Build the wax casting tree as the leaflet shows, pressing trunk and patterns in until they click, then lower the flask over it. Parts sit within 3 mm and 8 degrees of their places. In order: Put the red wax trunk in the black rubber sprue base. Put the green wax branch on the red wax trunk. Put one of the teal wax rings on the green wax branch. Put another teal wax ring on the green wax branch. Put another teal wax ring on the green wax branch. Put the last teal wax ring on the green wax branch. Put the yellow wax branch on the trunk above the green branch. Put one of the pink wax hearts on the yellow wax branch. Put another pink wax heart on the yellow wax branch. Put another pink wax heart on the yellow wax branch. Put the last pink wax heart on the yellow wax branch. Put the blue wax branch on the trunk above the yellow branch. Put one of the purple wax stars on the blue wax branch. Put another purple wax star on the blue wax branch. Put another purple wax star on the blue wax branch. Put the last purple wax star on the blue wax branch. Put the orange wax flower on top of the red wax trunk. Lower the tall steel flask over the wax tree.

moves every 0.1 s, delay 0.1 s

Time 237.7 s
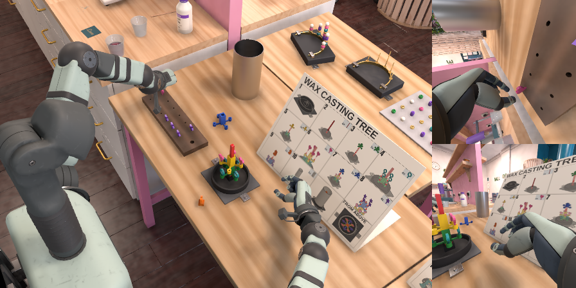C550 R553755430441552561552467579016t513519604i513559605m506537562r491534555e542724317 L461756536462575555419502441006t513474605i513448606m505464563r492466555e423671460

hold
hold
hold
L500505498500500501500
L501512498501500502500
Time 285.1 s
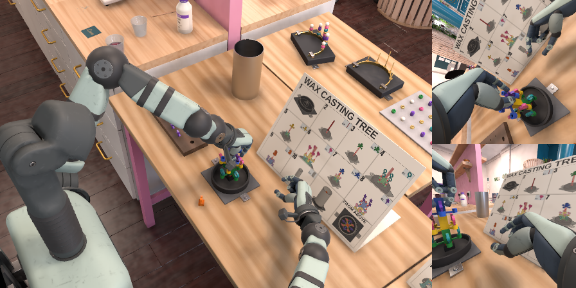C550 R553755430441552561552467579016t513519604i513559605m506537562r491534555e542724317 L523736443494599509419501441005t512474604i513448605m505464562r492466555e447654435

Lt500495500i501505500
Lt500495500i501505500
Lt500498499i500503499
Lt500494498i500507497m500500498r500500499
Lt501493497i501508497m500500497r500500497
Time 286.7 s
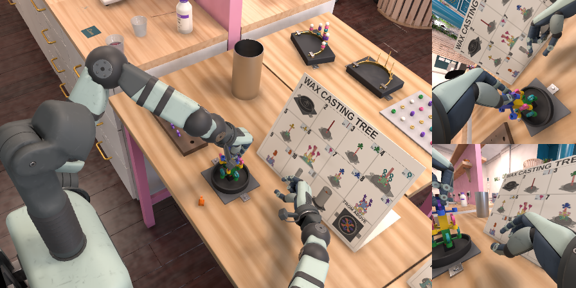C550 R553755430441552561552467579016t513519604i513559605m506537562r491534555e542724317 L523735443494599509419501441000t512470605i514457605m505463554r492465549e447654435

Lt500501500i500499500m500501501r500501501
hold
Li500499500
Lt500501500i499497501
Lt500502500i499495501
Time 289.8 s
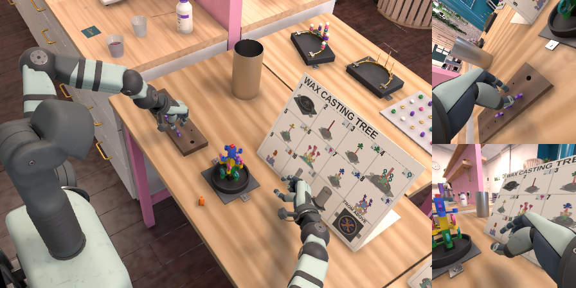C550 R553755431441552561552467579016t513519604i513559605m506537562r491534555e542724317 L478755488497600506419501441006t513474605i513447605m505464562r492466555e397678462

hold
hold
hold
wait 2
L500499498
L501498497
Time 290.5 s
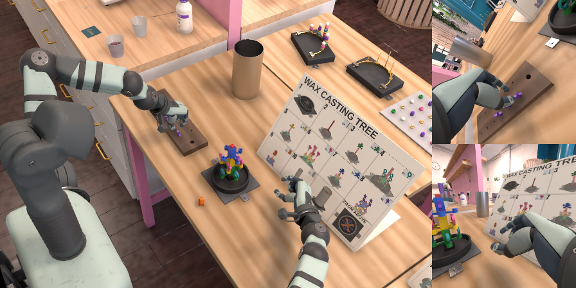C550 R553755430441552561552467579016t513519604i513559605m506537562r491534555e542724317 L478755488497600506419501441006t513474605i513447605m505464562r492466555e397678462

hold
hold
hold
L499506499500500499500
L499513499
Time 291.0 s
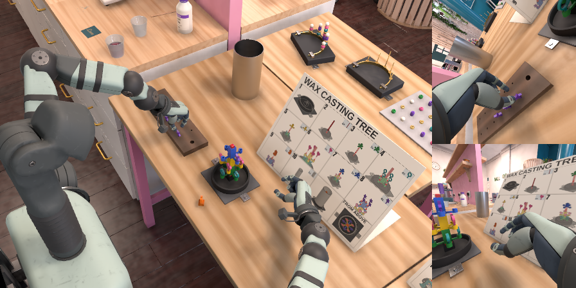C550 R553755430441552561552467579016t513519604i513559605m506537562r491534555e542725317 L479755488497600506419501441006t513474605i513447605m505464562r492466555e397678462

L498515499500500499500
L499512499
L499507499
hold
hold
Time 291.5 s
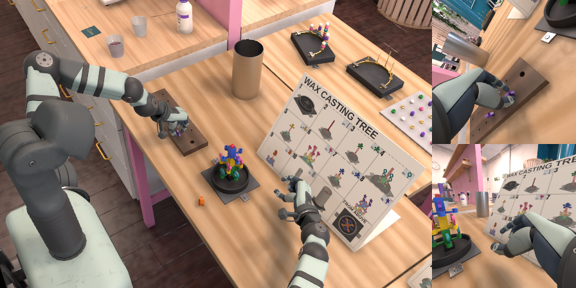C550 R553755430441552561552467579016t513519604i513559605m506537562r491534555e542724317 L478762488498600506419502441006t513474605i513447605m505464562r492466555e398681464

Lt500497500i500502500
Lt500494500i501505500
Lt500494500i501505500
Lt500494500i501506500
Lt500494500i500505500
Lt500498499
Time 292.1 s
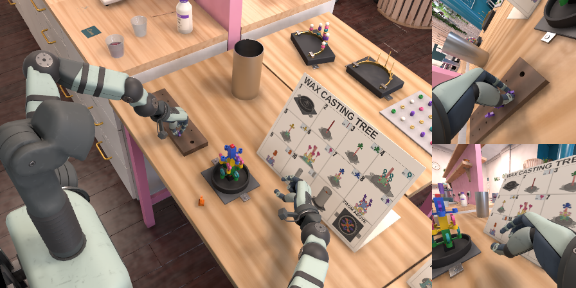C550 R553755430441552561552467579016t513519604i513559605m506537562r491534555e542724317 L478762488498600506419502441000t513468605i514452606m505464562r492466555e398681464

Lt501494497i501506497m500500499r500500499
Lt501492496i502508496m500500497r500500497
L500498499t501491497i501507497
L500492498t501491498i501508498m500500497r500500498
L502484496m500500497r500500498
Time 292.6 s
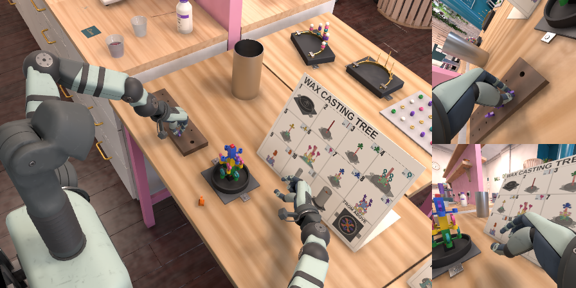C550 R553755430441552561552467579016t513519604i513559605m506537562r491534555e542725317 L478762488498600506419502441000t513467604i514454605m506464560r492466553e398681464

L512478489r500500498
L523476481499500501500m500500497r500500498
L532476475499500502500
L537476473m500499498r500499498
L539475474499500501500e542479487
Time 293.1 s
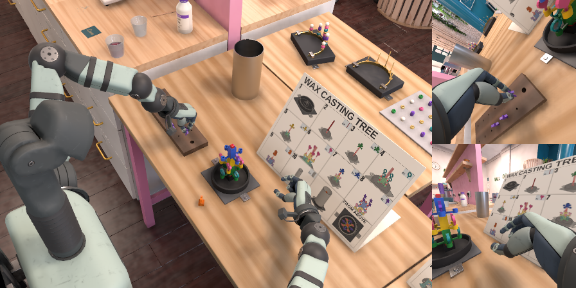C550 R553755430441552561552467579016t513519604i513559605m506537562r491534555e542725317 L487751481497600505419500441000t512466605i513453606m506464556r492466550e407671460

L538475475499501502500e541482485
L538474475
L539474475500500501500
L539475474499500501500
L538478474499501501500
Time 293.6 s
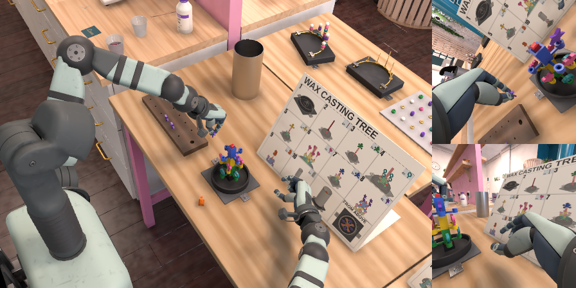C550 R553755430441552561552467579016t513519604i513559605m506537562r491534555e542724317 L506739469494600504419498442000t512466605i513453606m506463555r492465549e428660451

L536483473499501501500
L532488474
L520497481500500501500
L508503489
L501503495
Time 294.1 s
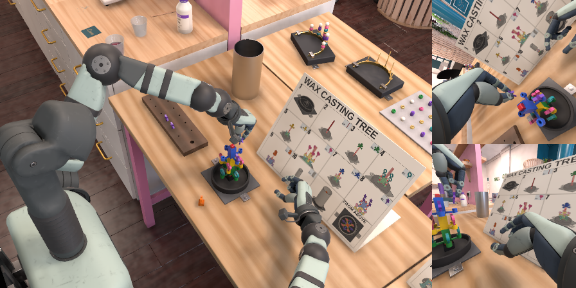C550 R553755430441552561552467579016t513519604i513559605m506537562r491534555e542724317 L526731454491600503419495442000t512466605i513453606m506463555r492465549e445657440

hold
L498500500
hold
hold
hold
hold
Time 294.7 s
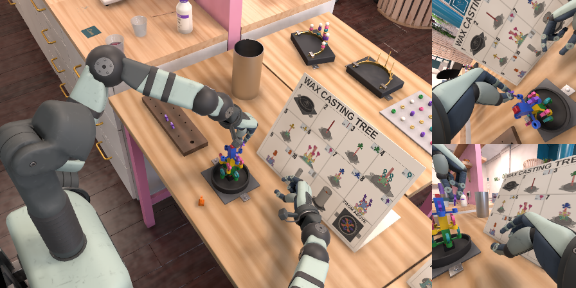C550 R553755430441552561552467579016t513519604i513559605m506537562r491534555e542724317 L526732453491600503419495442000t512466605i513453606m506463555r492465549e446657439

hold
hold
L498499501
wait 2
L499500499
hold
L499500499500501499500
L498500498500502497500
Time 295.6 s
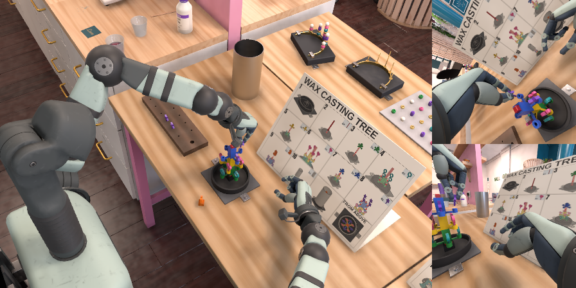C550 R553755430441552561552467579016t513519604i513559605m506537562r491534555e542724317 L526732453491600503419495442000t512466605i513453606m506463555r492465549e446657439

L497501498500503495500
L497503497500503495500
L497505498500502496500
L498506498
L499506499
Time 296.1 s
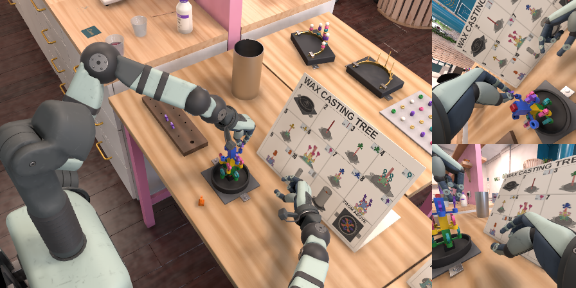C550 R553755430441552561552467579016t513519604i513559605m506537562r491534555e542724317 L525733452498600503416500446000t512466605i513453606m506463555r492465549e442658443

hold
hold
hold
hold
hold
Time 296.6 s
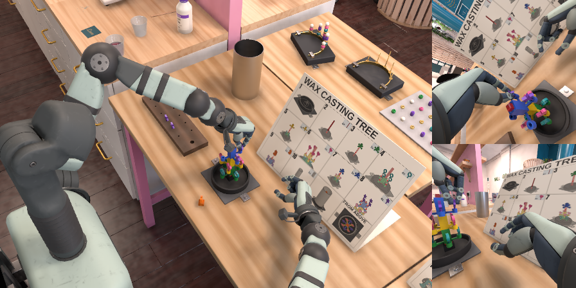C550 R553755430441552561552467579016t513519604i513559605m506537562r491534555e542724317 L525735452499600503416501446000t512466605i513453606m506463555r492465549e442658443

L499499500500495500500
L498500500500490501500
L499500500497492506500
L500501501493496511500t500494498i501507498
L501501501491499514500t500498499i500502499
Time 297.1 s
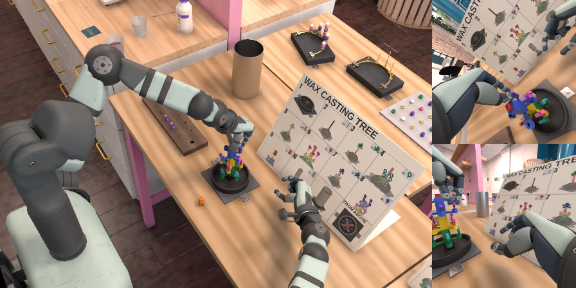C550 R553755430441552561552467579016t513519604i513559605m506537562r491534555e542724317 L525735452497600502421499439000t512466605i513453606m506463555r492465549e445658441

L500501501491500513500t500501500i500499500
L499501500495500508500
L499500499i500499500
L498495499t501501500i500499500
L498491500t500503500i499497500
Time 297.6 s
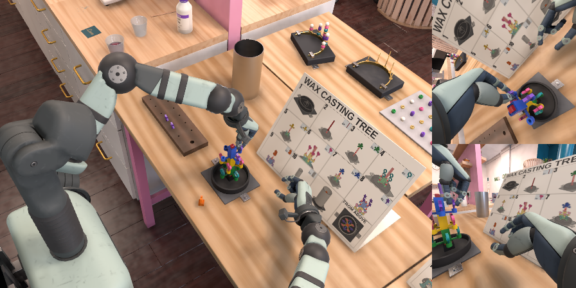C550 R553755430441552561552467579016t513519604i513559605m506537562r491534555e542724317 L525736452477597490425476439000t512468605i513452606m506463555r492465549e452660437

L499490500t500507499i499493499m500500502r500501502
L500490501499501500500t500505499i499496499m500502503r500501504e502502501
L502494502498503499500t500502500i500498500m500502504r500501505
L504498504497505498500i500501500m500501503r500500504
L504500505497506498500r500500503
